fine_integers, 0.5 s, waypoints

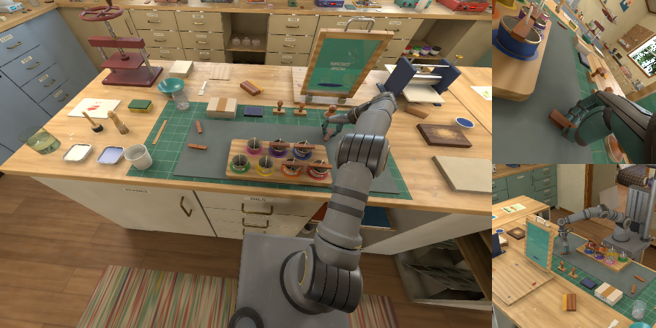R 589 -124 26, 0 0 -100, 57 82 0, 11, tips 12 27 104, 21 49 106, 5 52 105. Base. Head 6 54. Camera 13 165 573, 58 6 -81, 10 -99 0
58913,-12402,2629,-9418,-29938,22,1066,1210,2713,10438,2056,4928,10580,548,5152,10479,0,0,0,1019,9504

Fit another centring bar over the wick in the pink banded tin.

56332,-5536,8131,-12604,-28758,22,0,1368,3284,10240,1934,4545,10379,503,4956,10398,1,8,0,1011,9503
